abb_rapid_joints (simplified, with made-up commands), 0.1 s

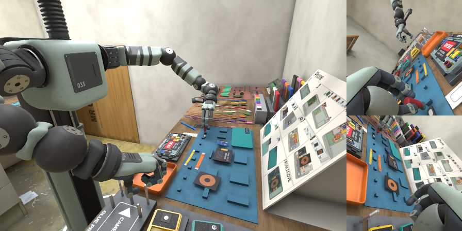R joints 139 56 3 120 -7 -2 -87, 461 -244 92, 15 14 -98, 69 69 20, 29, tips 13 11 91, 13 67 91, 6 37 62, -8 34 55. L joints 90 43 45 68 -19 -57 -101, 531 176 51, 1 -47 -88, -4 88 -47, 5, tips 11 -30 104, 19 -47 105, 5 -48 105, -9 -36 47. Torso joints 719. Base. Camera 615 -508 381, -29 88 -38, 95 29 -6
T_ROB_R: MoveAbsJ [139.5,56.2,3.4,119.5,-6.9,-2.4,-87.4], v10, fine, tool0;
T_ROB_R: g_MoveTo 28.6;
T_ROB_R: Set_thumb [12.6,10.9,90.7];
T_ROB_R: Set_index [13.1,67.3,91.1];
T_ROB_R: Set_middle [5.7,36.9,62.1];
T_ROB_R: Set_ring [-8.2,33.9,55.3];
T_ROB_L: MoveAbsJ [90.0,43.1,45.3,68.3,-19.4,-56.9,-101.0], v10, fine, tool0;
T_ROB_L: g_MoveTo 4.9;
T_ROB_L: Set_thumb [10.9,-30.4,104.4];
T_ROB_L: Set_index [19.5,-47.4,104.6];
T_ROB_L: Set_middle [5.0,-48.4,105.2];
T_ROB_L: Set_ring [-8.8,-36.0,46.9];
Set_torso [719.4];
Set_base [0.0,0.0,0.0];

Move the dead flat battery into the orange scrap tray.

T_ROB_R: MoveAbsJ [139.6,56.2,3.3,119.6,-6.9,-2.4,-87.5], v10, fine, tool0;
T_ROB_R: g_MoveTo 29.1;
T_ROB_R: Set_thumb [12.4,10.3,90.6];
T_ROB_R: Set_index [12.7,67.3,90.9];
T_ROB_R: Set_middle [5.7,36.9,62.2];
T_ROB_R: Set_ring [-8.2,33.9,55.4];
T_ROB_L: MoveAbsJ [91.9,43.9,44.2,71.2,-18.9,-55.2,-101.0], v150, fine, tool0;
T_ROB_L: g_MoveTo 0.0;
T_ROB_L: Set_thumb [11.6,-39.0,101.6];
T_ROB_L: Set_index [18.6,-44.1,103.4];
T_ROB_L: Set_middle [4.9,-42.5,102.4];
T_ROB_L: Set_ring [-8.7,-35.8,47.2];
